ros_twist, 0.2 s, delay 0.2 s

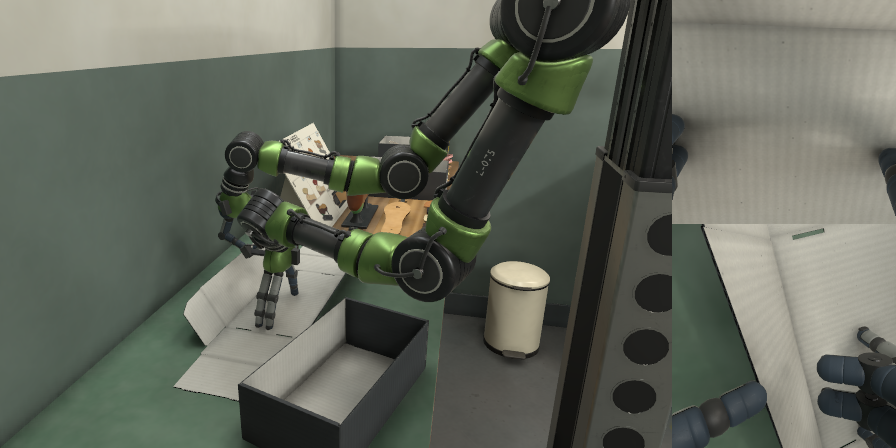R 637 -136 81, -29 6 -96, -93 21 29, 29, tips 0 -19 125, 12 28 130, -12 27 130. L 527 -23 15, 3 1 -100, -11 -99 -1, 126, tips 0 75 145, 12 -74 146, -12 -74 147. Base. Camera 186 905 552, 22 -91 -34, -97 -23 0

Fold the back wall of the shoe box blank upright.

right_twist: {linear: {x: 0.057, y: -0.001, z: -0.167}, angular: {x: 0.00, y: 0.00, z: 0.00}}
right_gripper: {position: 0.035}
right_thumb: {thumb_x: 0.000, thumb_y: -0.025, thumb_z: 0.010}
right_index: {index_x: 0.000, index_y: 0.000, index_z: 0.000}
right_middle: {middle_x: 0.000, middle_y: 0.000, middle_z: 0.000}
left_twist: {linear: {x: 0.001, y: 0.004, z: -0.001}, angular: {x: 0.00, y: 0.00, z: 0.00}}
left_gripper: {position: 0.117}
left_thumb: {thumb_x: 0.000, thumb_y: 0.000, thumb_z: 0.000}
left_index: {index_x: 0.000, index_y: 0.000, index_z: 0.000}
left_middle: {middle_x: 0.000, middle_y: 0.000, middle_z: 0.000}
cmd_vel: {linear: {x: 0.000, y: 0.000}, angular: {z: 0.00}}
